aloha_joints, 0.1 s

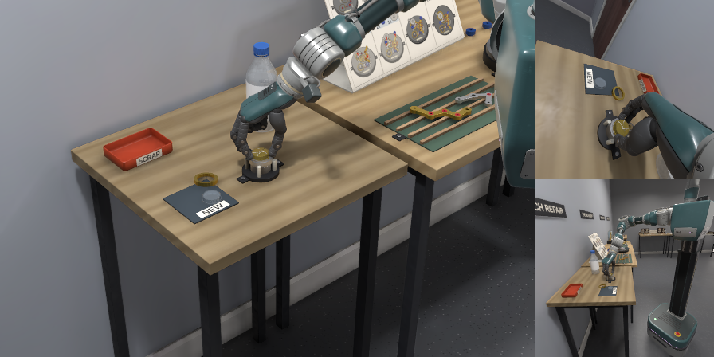R joints 76 76 -103 114 44 -38 50, 494 -287 50, 1 0 -100, 98 17 1, 28, tips 15 26 124, 24 67 126, 6 71 126, -10 40 59, -21 40 54. Torso joints 671. Base. Camera 275 1134 946, 12 -82 -56, -99 -14 -1
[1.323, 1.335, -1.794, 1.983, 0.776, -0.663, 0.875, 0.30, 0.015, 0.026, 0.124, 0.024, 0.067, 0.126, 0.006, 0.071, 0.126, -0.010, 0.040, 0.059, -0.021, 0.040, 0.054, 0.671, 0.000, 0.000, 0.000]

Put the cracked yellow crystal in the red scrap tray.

[1.326, 1.338, -1.793, 1.985, 0.782, -0.663, 0.868, 0.13, 0.016, 0.036, 0.122, 0.023, 0.060, 0.125, 0.006, 0.063, 0.124, -0.010, 0.041, 0.057, -0.021, 0.041, 0.052, 0.671, 0.000, 0.000, 0.000]
